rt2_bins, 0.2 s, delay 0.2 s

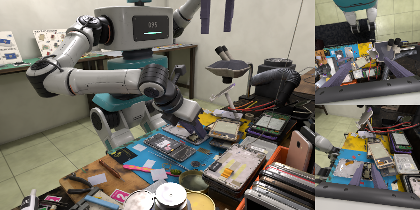R 501 -159 24, 1 66 -75, 100 -2 0, 33. L 440 18 316, 0 0 -100, 0 100 0, 128. Camera 843 -653 341, -67 65 -36, 70 71 -3

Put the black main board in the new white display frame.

0 128 128 128 128 128 128 184 128 128 128 128 128 128 0
